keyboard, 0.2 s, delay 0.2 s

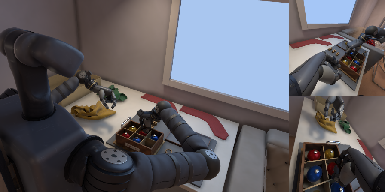R 36 671 833, -12 99 -5, -39 0 92, 5, tips 18 33 107, 18 62 108, 6 43 73, -10 41 64, -21 39 59. L -148 593 924, 32 67 -67, -90 -1 -44, 13, tips 15 -33 124, 24 -61 125, 7 -61 125, -10 -40 66, -21 -39 60. Base. Camera 1522, 3 49 87, 100 -6 0

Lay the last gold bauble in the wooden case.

R> d39 r2 s24 e1 l3 x1
